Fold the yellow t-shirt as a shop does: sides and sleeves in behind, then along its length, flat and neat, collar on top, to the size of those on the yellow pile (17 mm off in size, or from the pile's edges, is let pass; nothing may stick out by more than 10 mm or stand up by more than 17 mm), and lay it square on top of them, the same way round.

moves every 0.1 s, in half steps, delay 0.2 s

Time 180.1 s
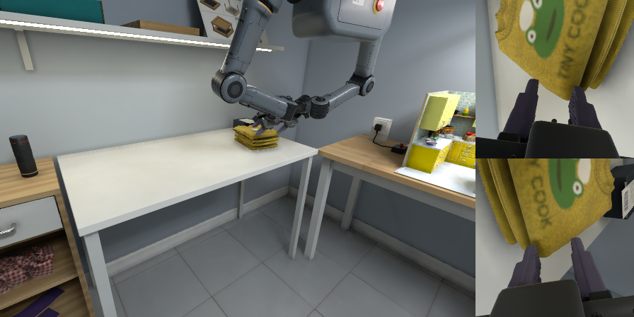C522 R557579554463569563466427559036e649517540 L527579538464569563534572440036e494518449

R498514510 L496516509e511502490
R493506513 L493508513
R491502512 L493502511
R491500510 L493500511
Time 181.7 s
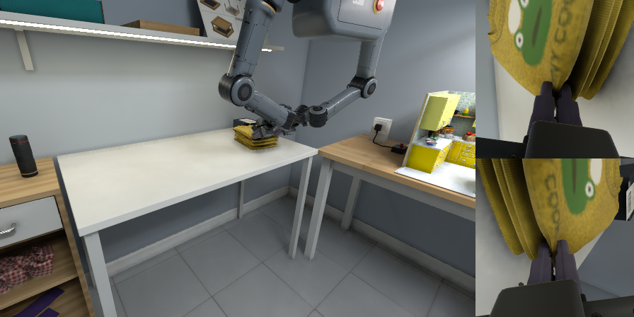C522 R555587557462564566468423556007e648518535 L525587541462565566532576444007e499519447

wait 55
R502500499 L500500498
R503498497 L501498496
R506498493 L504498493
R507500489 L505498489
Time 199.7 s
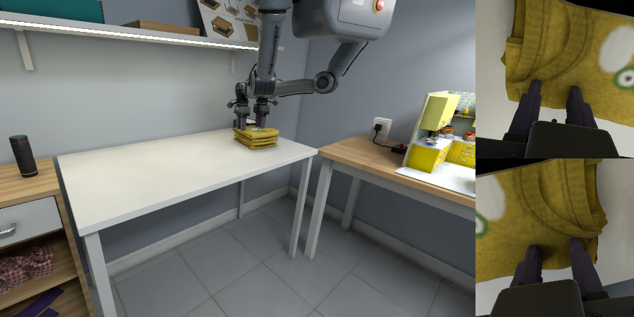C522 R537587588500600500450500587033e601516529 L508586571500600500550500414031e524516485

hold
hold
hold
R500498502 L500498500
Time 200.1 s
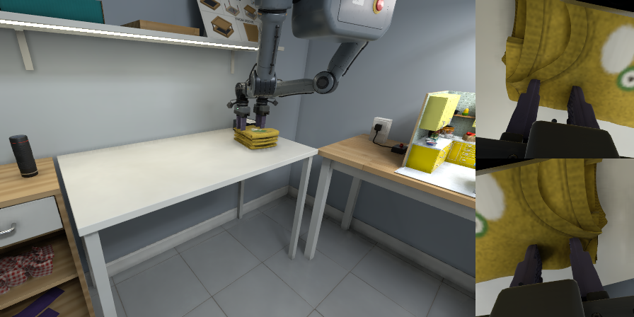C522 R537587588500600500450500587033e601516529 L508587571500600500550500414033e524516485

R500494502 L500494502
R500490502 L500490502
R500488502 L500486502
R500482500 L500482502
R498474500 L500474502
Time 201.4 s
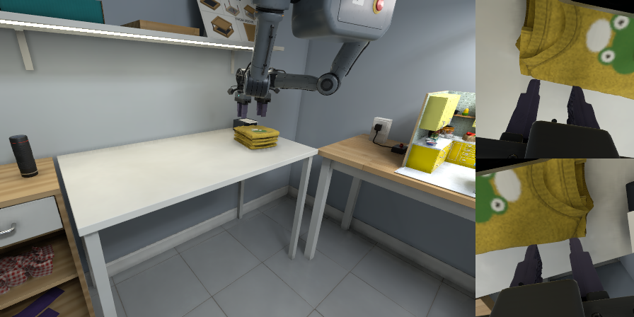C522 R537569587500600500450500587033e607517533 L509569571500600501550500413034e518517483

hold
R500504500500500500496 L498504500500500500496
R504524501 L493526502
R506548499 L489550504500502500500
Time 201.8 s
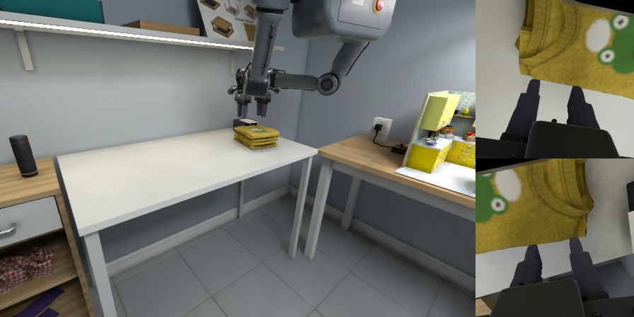C522 R537570587500600500450500587033e607517533 L508569571500600500550500413034e518517483

R508556500 L490556500
R506550501 L491550496
R503540503 L494540499
R502532500 L500532500
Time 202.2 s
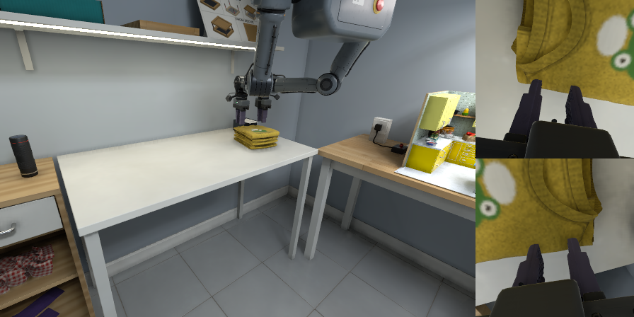C522 R539580587500600500450500587029e605517530 L506581571500600499549499413030e521517484

R500526500 L500524500
R500522500 L498518500
R500514500 L500512500
R500508500 L500508500
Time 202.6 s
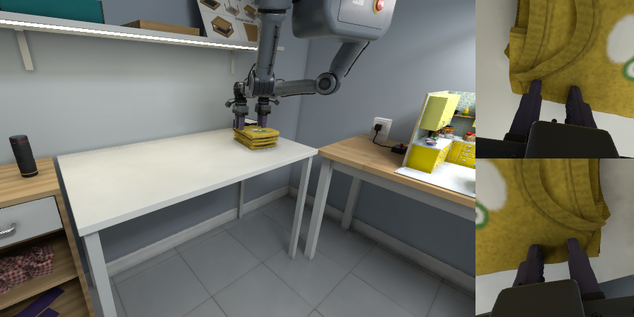C522 R539587588500600500450500587029e603517529 L506586571500600500549500413030e523517485

hold
L500502500
hold
hold
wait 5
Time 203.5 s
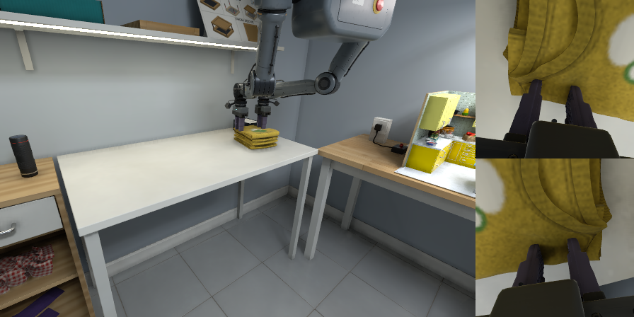C522 R539587588500600500450500587029e603517529 L506587571500600500549500413030e523517485

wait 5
R500504500500500502495 L500502500502500500495
hold
hold
R500502500
hold
hold
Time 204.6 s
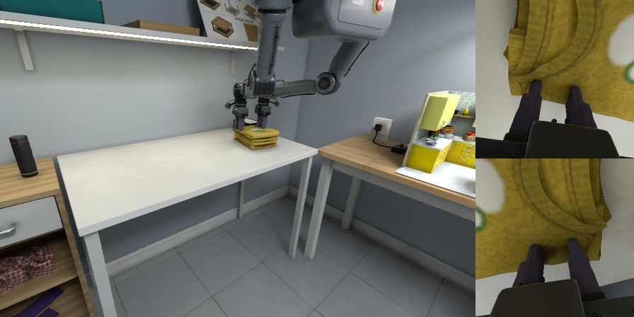C522 R539587588499600499450500587029e603517528 L506587571500600500549500413030e524517485

R500504498500500500496 L500502498500500500496
hold
hold
R500502498500500498495 L500502500500500500495
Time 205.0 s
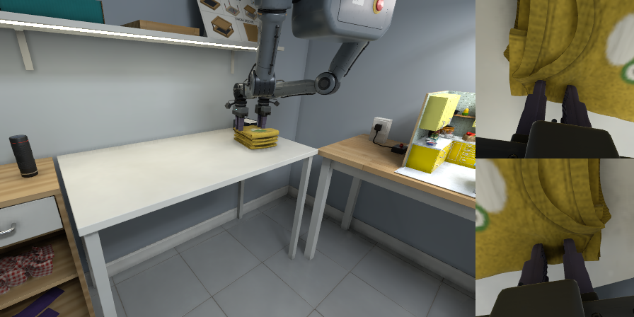C522 R539587588499600500450500587021e603517528 L506587571500600500549500413021e524517485

hold
hold
hold
R500504500500500500496 L499502498500498500496
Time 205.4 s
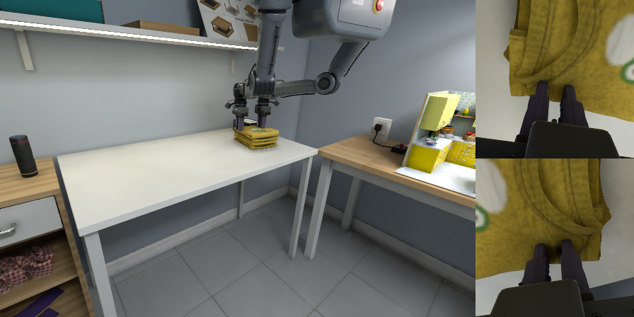C522 R539587588500600500450500587017e603517529 L506587571500600500549500413017e524517485

hold
hold
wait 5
R502504499500500500496 L500502498500500502496
hold
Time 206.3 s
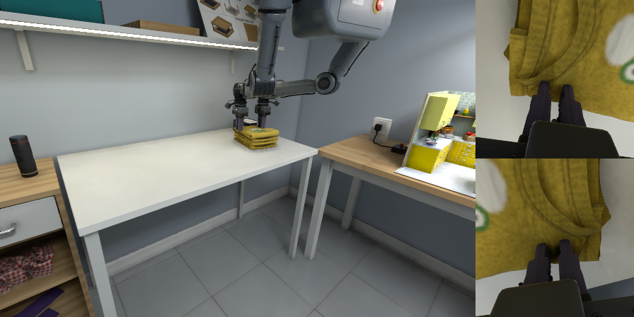C522 R539587588500600500450500587014e603517529 L506587571501600501550500413013e524517485

R500504498500500500496
R500504498500500500504
hold
R502504499500500500509
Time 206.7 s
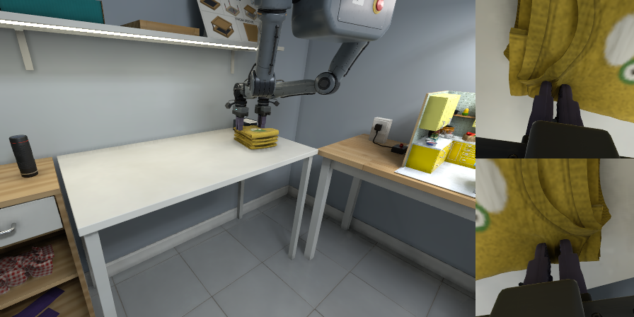C522 R539587588500600500450500587010e603517529 L506587571500600500550500413009e523517485

R502504499500500500492 L500504500500500500497
R502504499500500500497
L500502498498500500504
hold
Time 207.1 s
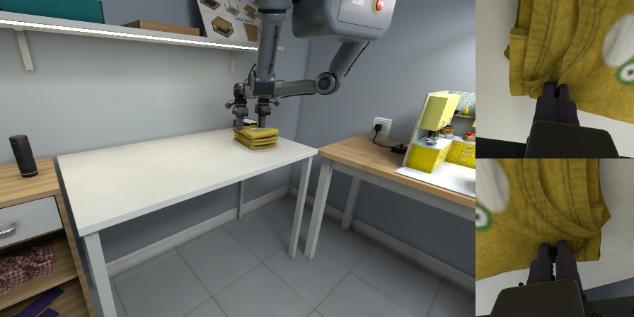C522 R539587588499600500450500587010e603517528 L506587571500600500550501413004e524517485

hold
hold
R500504498500498500504
hold
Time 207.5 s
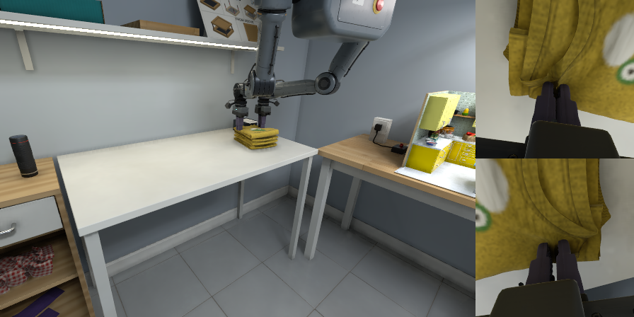C522 R539587588499600500451500587003e603517528 L506587571500600500550500413005e523517485

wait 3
R500500500 L500500500
hold
L500502500500500500497
hold
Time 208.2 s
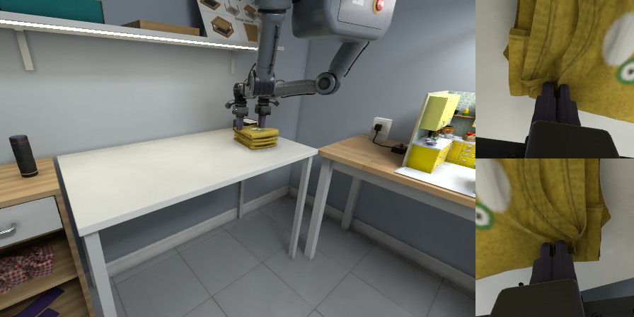C522 R539587588499600500450500586004e603517528 L506587571500600500550500413005e523517485

hold
L500500498500500500505
hold
hold
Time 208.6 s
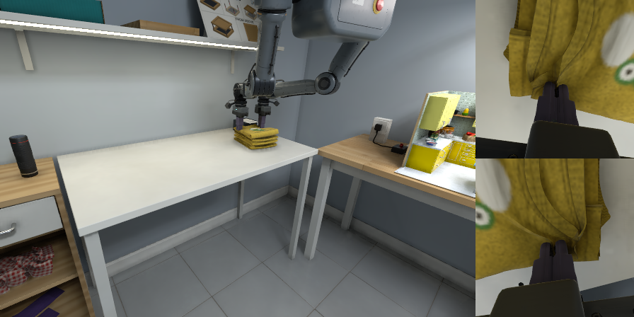C522 R539587588499600500450500586004e603517528 L506587571500600500550500413002e523517485

L500502500
hold
hold
hold
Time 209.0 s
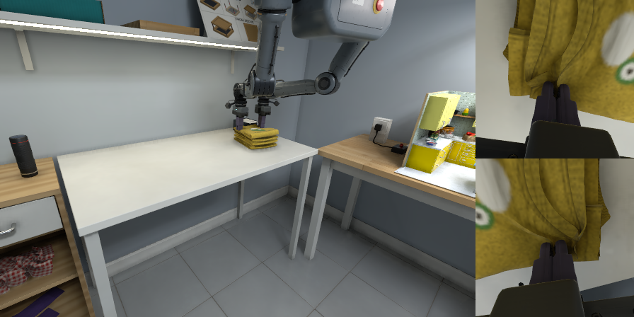C522 R539587588499600500450500586004e603517528 L506587571500600500550500413005e523517485

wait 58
R500502498500500500495 L500502500500500500495
hold
hold
hold
hold
hold
hold
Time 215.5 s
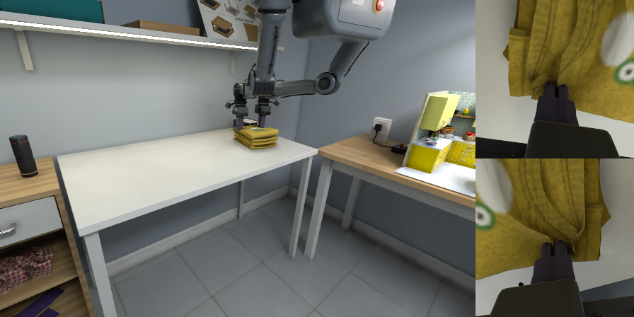C522 R539587588499600500450500587002e603517528 L506587571500600500550500413002e523517485

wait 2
R500500500 L500500500
R500498500 L500496500
R500494500 L500492500
R500488500 L500490500
R500486502 L498488501
R500488502 L497486503
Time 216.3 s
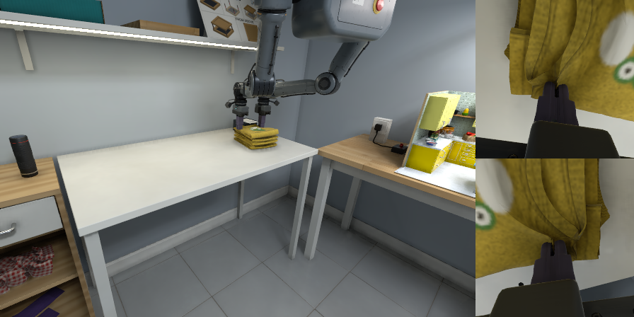C522 R539586588499600500450500587002e603517528 L506586571500600500550500413002e523517485

R500490502 L497490503
L500496500
hold
hold
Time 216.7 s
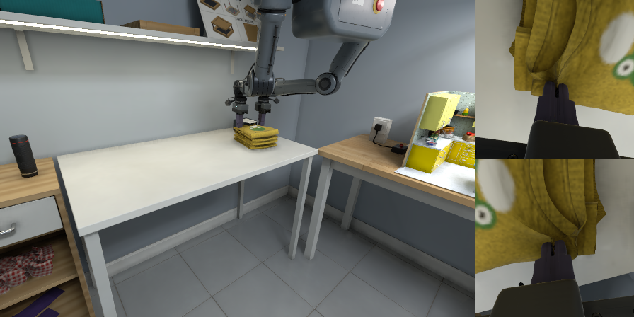C522 R538584588499600500450500587002e604517529 L506584571500600500550500413002e522517485

hold
R500500502502500500500 L500500500502500500500
R500500502513500507500 L500500502513500507500
R501502502524500512500 L500502502523500514500
R504504499529500515500 L503506497527500517500
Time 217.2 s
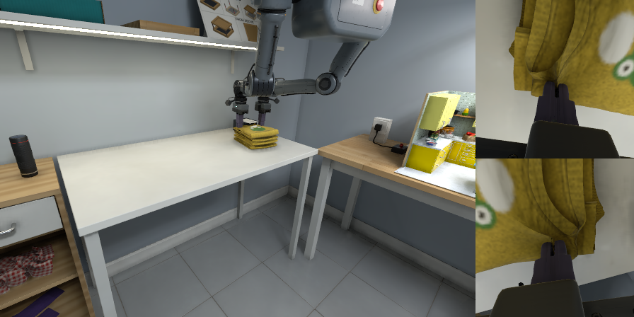C522 R538583589497600504450495586002e606518528 L505583572498600504550505414002e523518483

R501504502531502518500 L502504500531500518500
R501504504529500517500 L500504502531500518500
R500506502527500515500 L501506502527500517500
R500504502520500511500 L501504502520500511500
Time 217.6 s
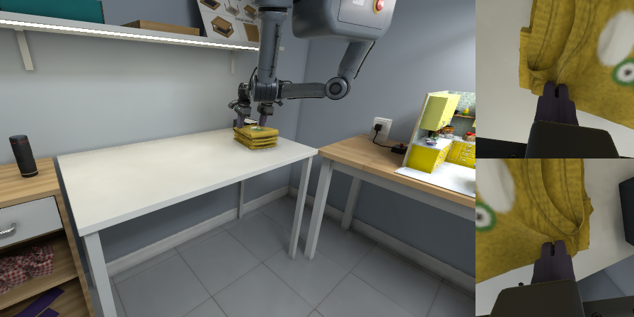C522 R539584589485596525452471583002e615522519 L506584571485596526548529417002e525521470

R500502500511500507510 L500502500511500507510
R500500502505500503506 L498502501505500503506
Le509500498
L500500500
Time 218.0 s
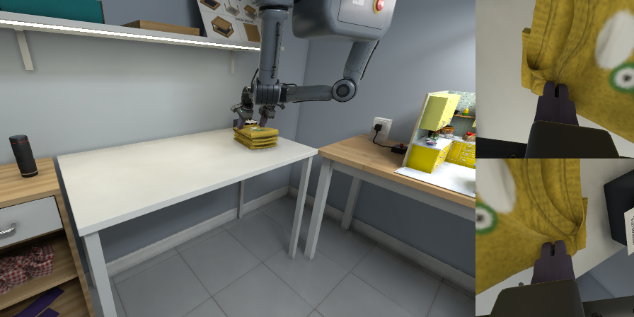C522 R539585589480591535455459579002e619522516 L506585572480591535546540421005e526522465

hold
hold
R500500500500500500509 L500500500500502500509
R498500501 L500500502
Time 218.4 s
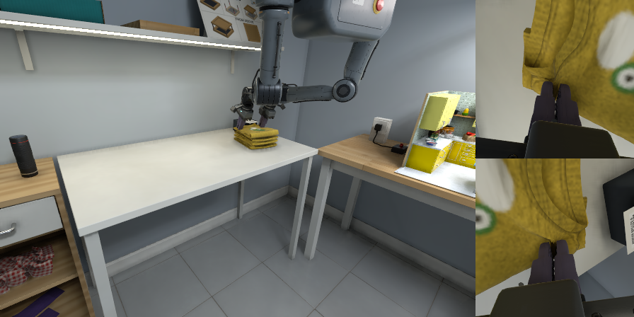C522 R539585589480591535455459579006e619522516 L506585572480591535546541421006e527522465

R497500503500500500515e490498498 L497498505500500500516
R497498505 L496498507
R497498505500500500513 L499498506500500500506
R499498506 L499498504
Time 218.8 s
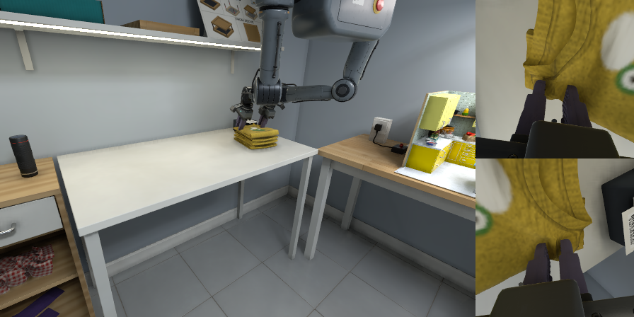C522 R538585590480591535455459579021e618522515 L505585573480591535545541421022e526522466

R499498506 L497498503
R497498505 L497498505
R497498505 L496498507
hold
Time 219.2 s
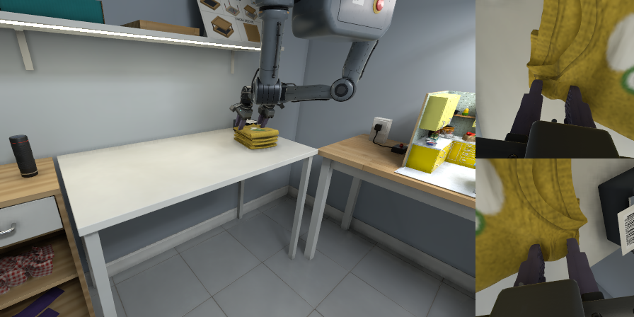C522 R538584591480591535455459579028e617522516 L505584573480591535545541421028e526522467

R500498502500500500503 L500500500500500500503
hold
L500500500
R500500500
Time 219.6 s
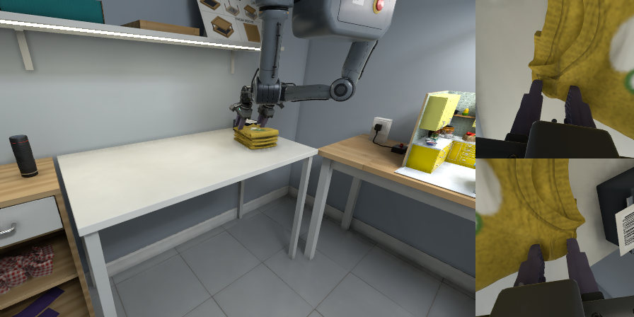C522 R537584591480591535454459579028e617522517 L505584574480591535545541421028e526522467

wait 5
L500500500
hold
R498498500498500500500 L500496500498500500500
R496490499495500497500 L500490502495500497500
R496484499489500493495 L499484504489498493495
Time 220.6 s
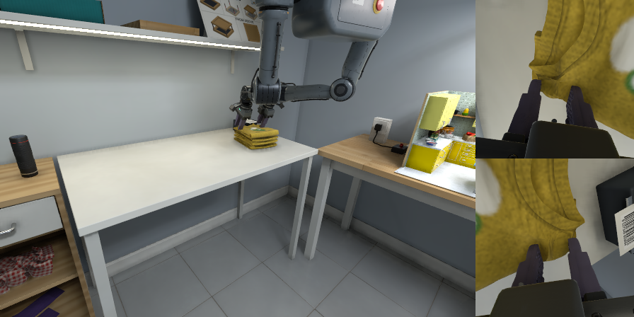C522 R538584591480591535454460579031e617522517 L505584574480591535545541421031e526522468

R500482502482500490500 L500480502480498489500
R500482502475500486489 L500482500473500485489
R500484500469500482500 L500484502471500483500
R500490498469500482484 L500488500469500482494
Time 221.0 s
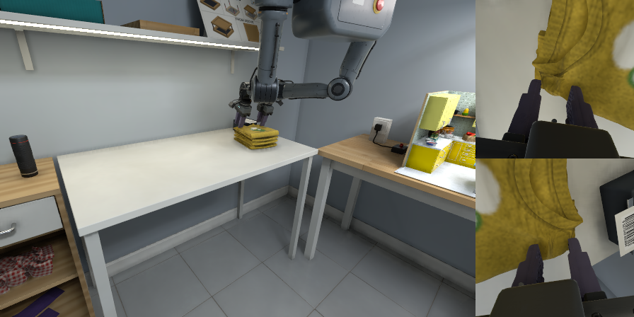C522 R537581591484595527453468582031e614521521 L505581574484595527548531418031e524521472

R500494498471500483500 L500494498471500483500
R500498498473500485500 L501498496473500483500
R500500498476500488500 L502502499477500486500
R500502498484500490500 L500502500483500492500
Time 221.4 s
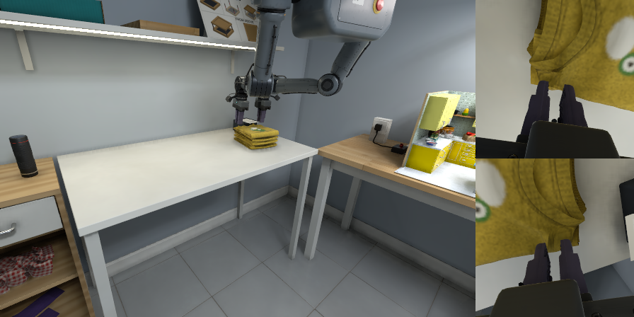C522 R537578591499600503450497587015e603516532 L505578574499600502550503413015e521516487

R500502500493500494500 L500502500493500496500
hold
hold
hold
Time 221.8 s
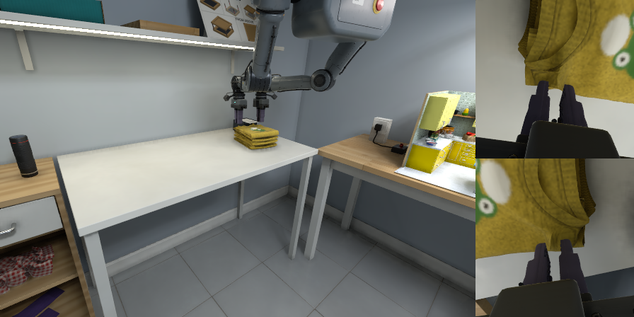C522 R537579591504600493450508586015e600514535 L505579574504600492550491414015e520513492

hold
R503510495496500499511 L499508496497500497511
R506518491493500496500 L500518492495500497500
R506524491493500496500 L502524492495502497500
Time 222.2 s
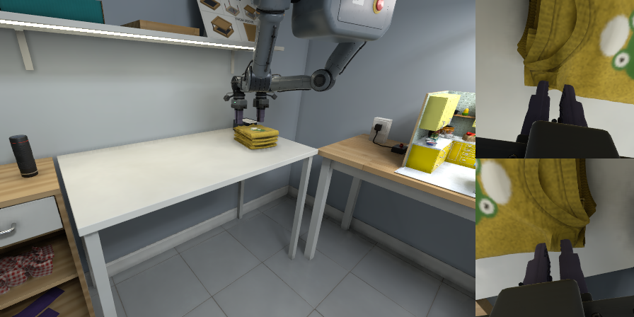C522 R537579591504600492450509586015e600514535 L505579574505600492550491414015e520513492

R505526495 L503526495495502497500
R502524499498500500500 L503524497
R500518500 L502520499
R498514500 L500514500
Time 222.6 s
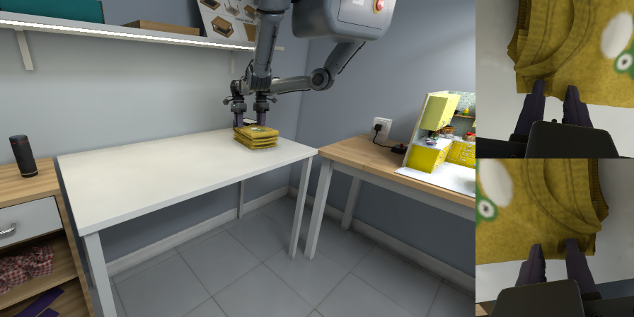C522 R538585589507599488451514586026e598513535 L505584572507599488549486414026e521512494

R500512500 L500510500
L500506500
hold
hold
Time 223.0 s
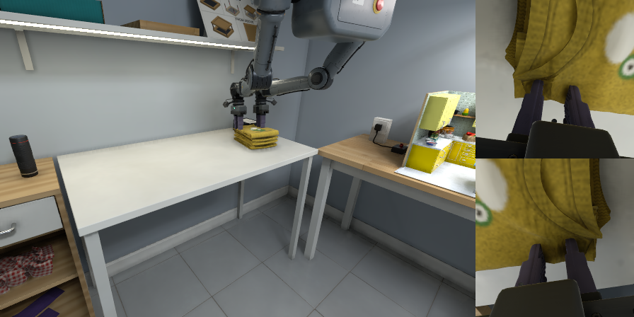C522 R538587589506599488451514586025e597512535 L505587573507599488549486414026e521512495

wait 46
R500500500
hold
hold
hold
hold
R500500500
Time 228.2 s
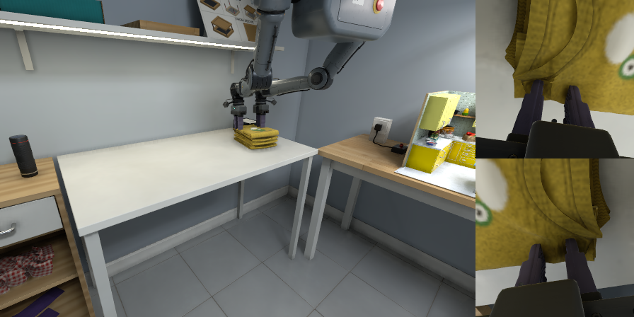C522 R538587589507599488451514586025e597512535 L505587573507599488549486414026e521512495

hold
hold
hold
R500502500500500500504 L500504498500500500504
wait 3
R500500500500500500505 L500502500500500500504
R500504500
R500508502500500500504 L497504503500500500504
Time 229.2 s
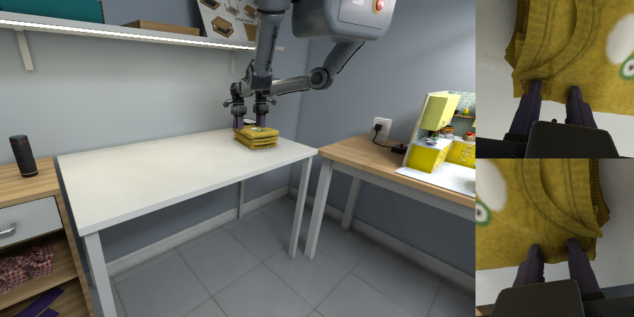C522 R538587589507599488451514586034e597512535 L505587572507599488549486414033e521512494

R497506503 L497504505
R497506505500500500505 L495504505500500500505
R499506506 L495504505
R499506504 L497504503
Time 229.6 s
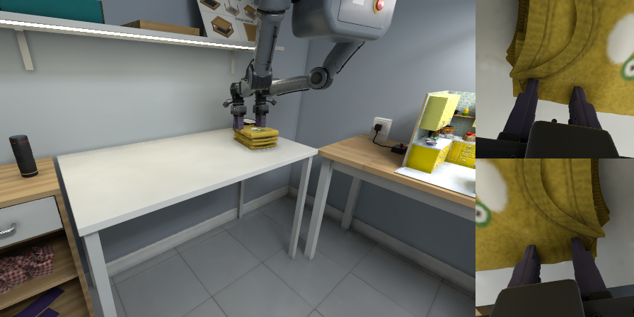C522 R538587590506599488451514586037e596512536 L505587573507599488549486414037e521511495

hold
hold
hold
hold
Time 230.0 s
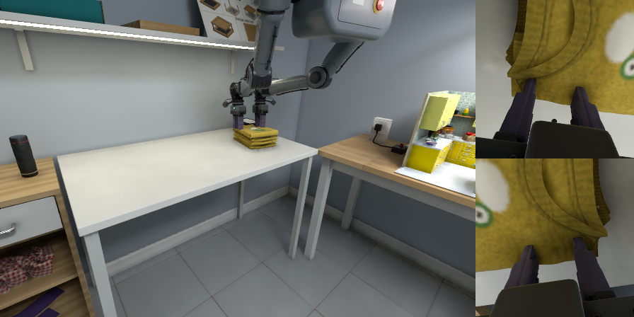C522 R537587591506599488451514586041e595511536 L505587574507599488549486414041e521511496

L498504500
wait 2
R502504500 L498502500500498500500
R502500500500500498500 L498498500
R502494500 L499494498498498501500
R500488500500500500504 L499488498500500502504
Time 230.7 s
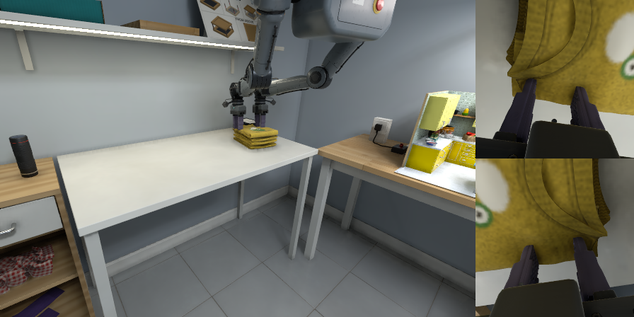C522 R537587591507599488451514586042e596512536 L505587574507599488549486414041e521511496

R500478500502500500500 L500478500503500503500
R500468498507500504514 L503468497507500504514
R504458493511500507500 L505456495511500507500
R507452489515500508514 L509450490513500507528
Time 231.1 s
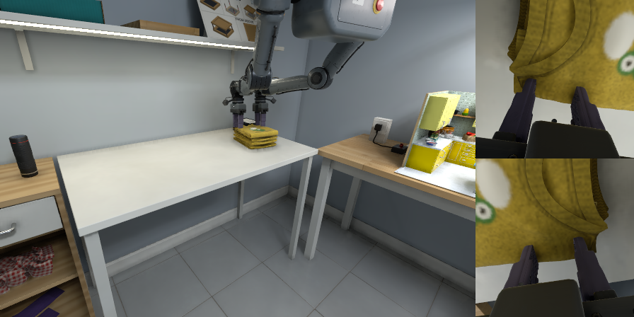C522 R537583591506599490451512586052e598513535 L504583574505599490550489414042e520513493

R503448488516500510500 L514448485517500508500
R503452488516500510500 L514454483518500510500
R502472492511500507500 L512474486
R500492498
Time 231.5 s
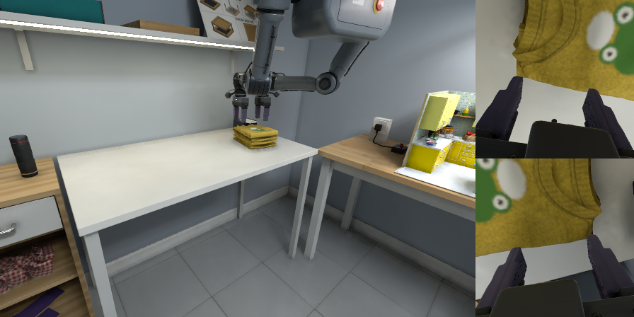C522 R538573589500600500450500587070e606517532 L506573572500600500550500413070e519517484

L499498504
hold
R500500498500500500492 L500500498502500500492
R503496486507500504500 L503496495509500504500
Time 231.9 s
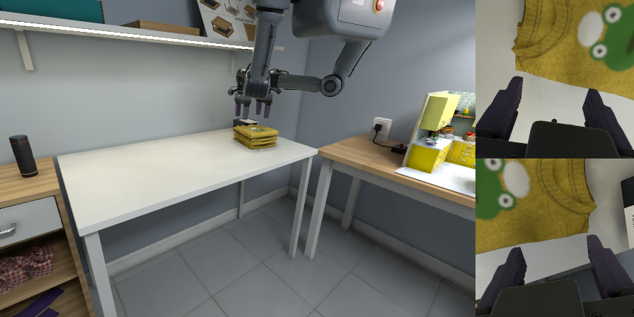C522 R538570588497600505450495587070e610518531 L508569570497600504550505414070e518518480

R508494473517500508484 L509494490518500510484
R517496465522500511500 L516496475521500513500
R521496462523500514488 L521496466523500514483
R524500459523500514500 L524498459525500514500
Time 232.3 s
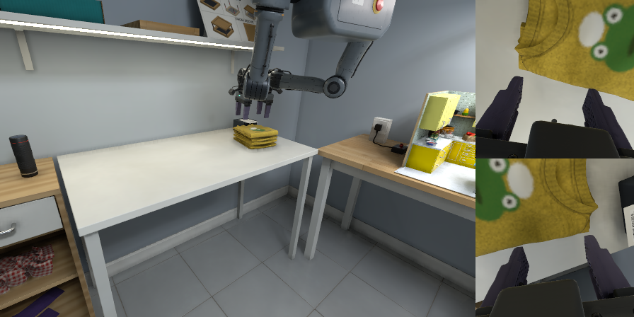C522 R539569585494599511451488586058e615520529 L508569569493599511550513414063e517520475

R525504455525500514494 L527502455525500514494
R526506451527500517500e586496502 L528506451527502515500e455498430
R529508449527500517496e578490510 L530510452527500515496
R529516447527500517500 L531516448527500515500
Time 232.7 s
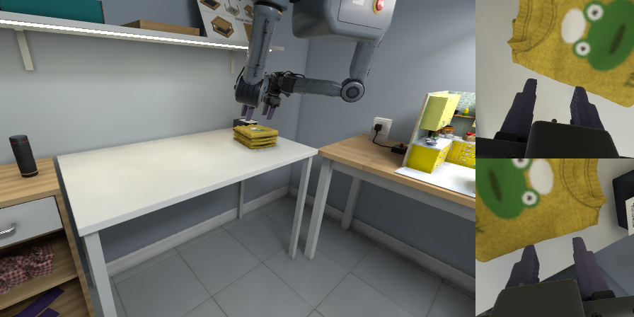C522 R545568574482593532454463581040e639522526 L514568559481593532546537420040e507522454

R531522450527500515500 L529520449527500515500
R531528450527500515500 L529528447527500515500
R528532453525500514500 L528532451525500516500
R525534457523500514500 L525534457523500514500
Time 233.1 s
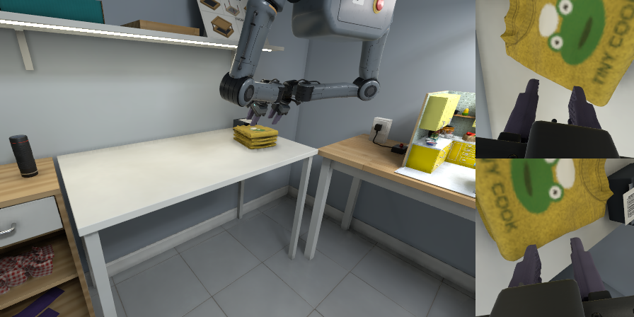C522 R552572563471581551460442571036e651519528 L521572548471581551541559430036e499519445

R521536466522500511500 L521536466520500511500
R512536476516500510500 L512538476516500510500
R506534485513500507500 L507534487513500507500
R500528498 L502526499507500504500
